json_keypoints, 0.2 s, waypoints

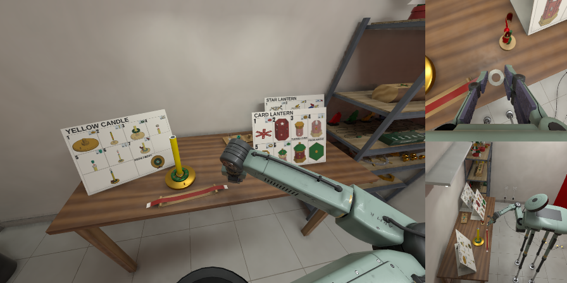R 641 -91 868, 44 -11 -89, -24 -97 0, 33. Base. Camera 243 0 1344, 81 0 -59, 0 -100 0
{"arm": {"points": [588.9, -77.8, 974.8, 647.9, -65.5, 867.7, 635.1, -116.7, 867.7]}, "base": [0.0, 0.0, 0.000]}

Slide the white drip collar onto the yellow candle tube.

{"arm": {"points": [593.7, -46.0, 1012.9, 648.3, -47.0, 905.6, 644.4, -66.6, 905.6]}}
